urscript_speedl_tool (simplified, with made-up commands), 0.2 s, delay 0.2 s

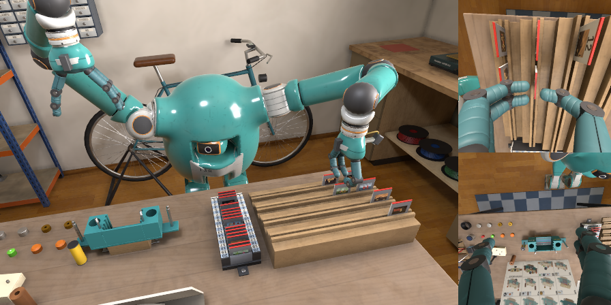R -359 273 648, 0 100 0, 99 0 17, 126, tips 0 -75 146, 12 74 147, -12 74 147. L 277 510 610, -1 100 0, 16 0 -99, 15, tips 0 16 130, 12 -15 130, -12 -15 131. Base. Camera 598, -3 55 83, 100 6 0

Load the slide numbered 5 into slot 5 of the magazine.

right: speedl(in_tool([0.000, 0.000, 0.000, 0.00, 0.00, 0.00]), a=5)
right: rq_move(0)
right: set_thumb([0.000, 0.000, 0.000])
right: set_index([0.000, 0.000, 0.000])
right: set_middle([0.000, 0.000, 0.000])
left: speedl(in_tool([0.000, 0.000, 0.000, 0.00, 0.00, 0.00]), a=5)
left: rq_move(225)
left: set_thumb([0.000, 0.000, 0.000])
left: set_index([0.000, 0.000, 0.000])
left: set_middle([0.000, 0.000, 0.000])
set_base([0.000, 0.000, 0.00])
